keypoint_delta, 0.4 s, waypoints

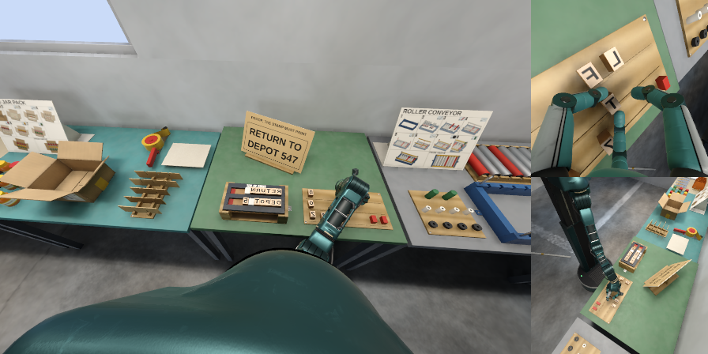R 385 689 362, 54 84 -3, 36 -27 -89, 41, tips 0 -29 153, 25 14 152, -25 14 152. Base. Camera 1554, 0 81 59, 100 0 0

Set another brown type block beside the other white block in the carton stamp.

R500502500503499493497503509t500505500i496498500m504498500 B500500500
